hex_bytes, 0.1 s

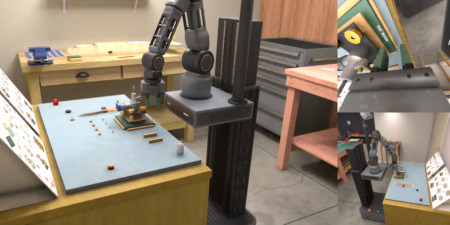R -59 453 1326, 0 100 0, 98 0 18, 31. Base. Camera 550, 1 34 94, 100 -2 0

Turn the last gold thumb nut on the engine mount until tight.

800800800800800800AB0800800800
